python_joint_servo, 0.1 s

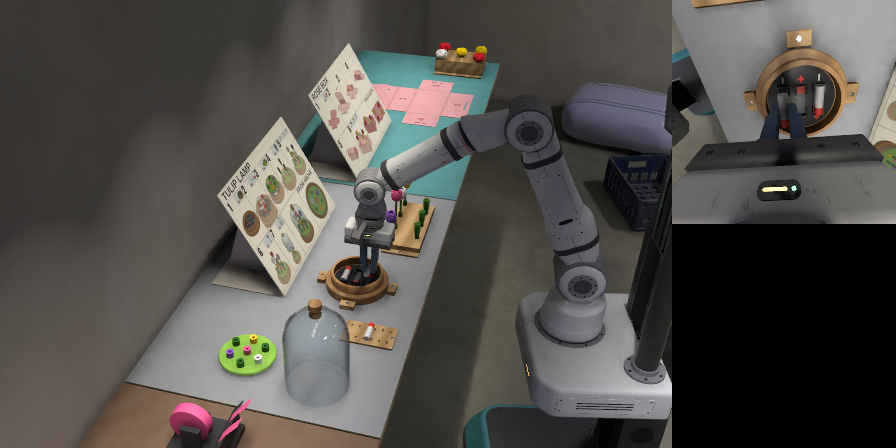R joints 7 18 107 0 54 -83, 545 -55 64, 1 0 -100, 97 -24 1, 13. Torso joints 332. Camera 546 1463 1209, 4 -83 -56, -100 -4 -1
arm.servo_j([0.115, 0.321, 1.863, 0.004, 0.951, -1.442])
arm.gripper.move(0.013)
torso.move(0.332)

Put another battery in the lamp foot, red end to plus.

arm.servo_j([0.115, 0.331, 1.870, 0.005, 0.933, -1.442])
arm.gripper.move(0.000)
